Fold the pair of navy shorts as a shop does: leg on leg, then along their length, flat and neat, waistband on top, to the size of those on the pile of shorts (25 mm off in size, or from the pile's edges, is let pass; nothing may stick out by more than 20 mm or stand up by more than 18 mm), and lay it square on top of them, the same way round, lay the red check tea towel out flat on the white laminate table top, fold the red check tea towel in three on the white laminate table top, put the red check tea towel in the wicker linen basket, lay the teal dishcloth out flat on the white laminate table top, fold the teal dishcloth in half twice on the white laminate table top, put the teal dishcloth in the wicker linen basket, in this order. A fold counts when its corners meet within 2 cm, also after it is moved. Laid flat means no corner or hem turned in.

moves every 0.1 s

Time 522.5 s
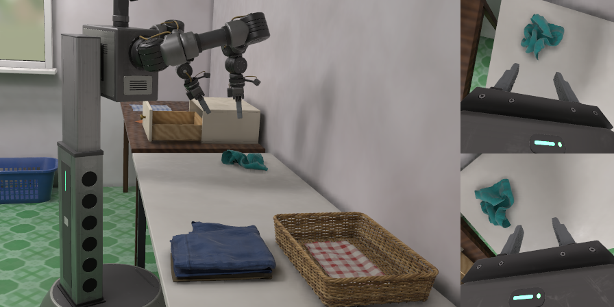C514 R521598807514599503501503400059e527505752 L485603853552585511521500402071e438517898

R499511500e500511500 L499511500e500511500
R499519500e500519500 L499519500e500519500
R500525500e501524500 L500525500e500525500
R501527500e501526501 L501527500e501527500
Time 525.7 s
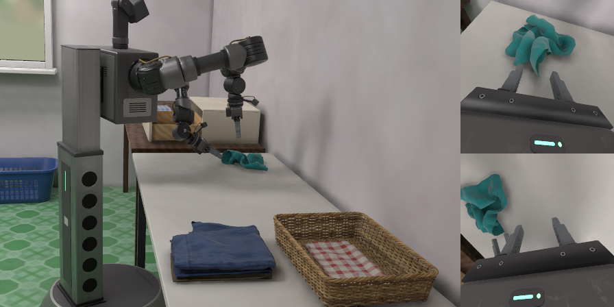C514 R521619807514599503501503400059e527526752 L503654855584550519522500402056e448561885

hold
L502502501500500500497e499503501
L505504501500500500495e499505501
L508506501e499507500
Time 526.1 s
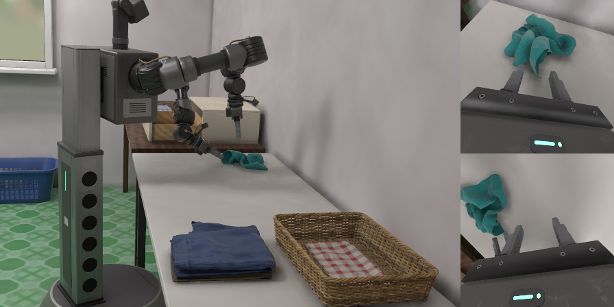C514 R521619807514599503501503400059e527526752 L504655855584550519522500402051e448562885

L511507501500500500497e499508500
L512508502e500508498
L511508502e500508498
L509507502e500507498
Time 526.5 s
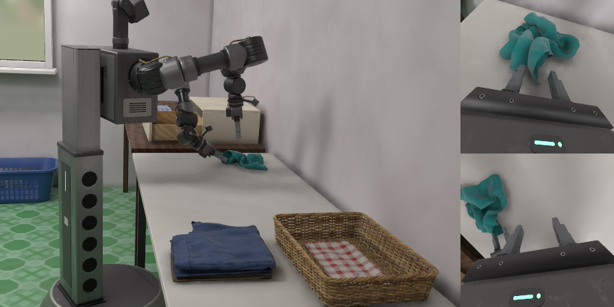C514 R521619807514599503501503400059e527526752 L509658855584550519522501402048e448566885

L506505501e500505499
L503502500e500503499
L501500500500500500497
L500500500500500500497
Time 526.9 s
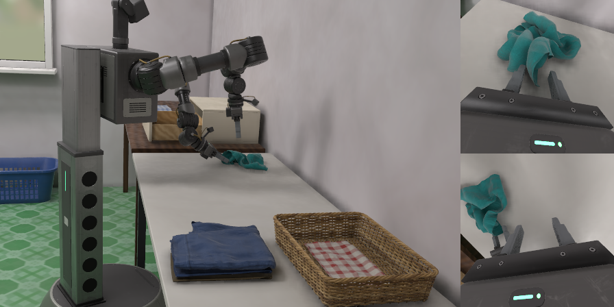C514 R521619807514599503501503400059e527526752 L511660856584550519522500402045e448567885

L500500500500501500495
L500500500500501499495
L500500500500500499495
L500500500500500500494
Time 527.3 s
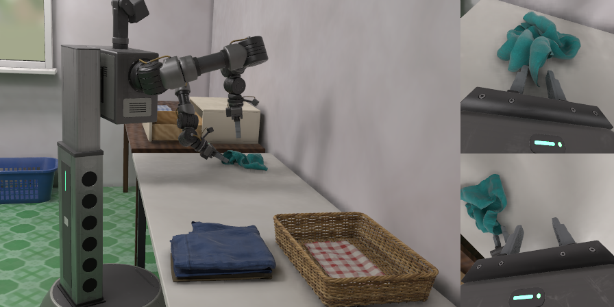C514 R521619807514599503501503400059e527526752 L511660856585550519521500402034e448567884

hold
hold
L499500499500500500495
hold
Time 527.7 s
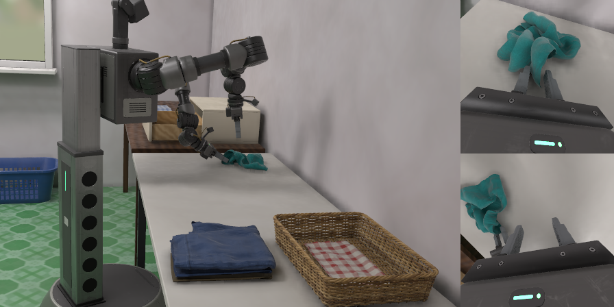C514 R521619807514599503501503400059e527526752 L511660856585550518521500402029e448567884

L500500500500500500495
hold
L500500500500500500497
L500500500500500500495
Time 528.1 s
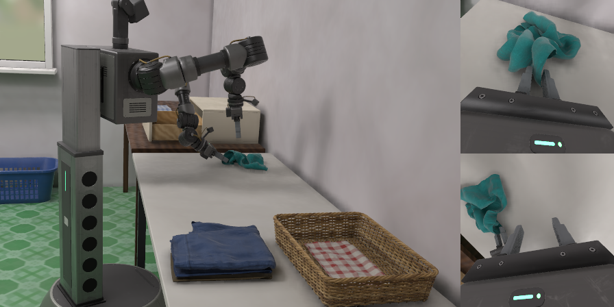C514 R521619807514599503501503400059e527526752 L511660856585550518521500402021e448567884

L500500500500500500495
L500500500500500500495
L499500500500500500495
L499500500500500500496
